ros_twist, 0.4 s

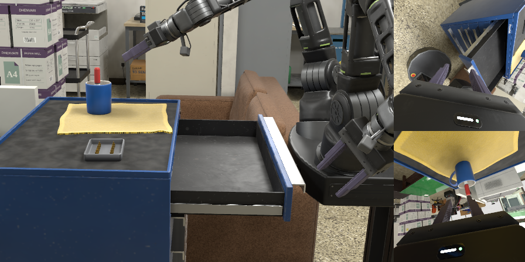R 657 -171 296, 78 -30 -54, 36 93 0, 44. L 156 387 131, 39 -48 -79, 49 -62 61, 60. Camera 455 1455 563, 0 -95 -30, -100 0 2

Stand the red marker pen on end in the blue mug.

right_twist: {linear: {x: -0.077, y: -0.019, z: 0.025}, angular: {x: 0.00, y: 0.00, z: 0.00}}
right_gripper: {position: 0.044}
left_twist: {linear: {x: -0.001, y: -0.001, z: 0.000}, angular: {x: 0.00, y: 0.00, z: 0.00}}
left_gripper: {position: 0.060}
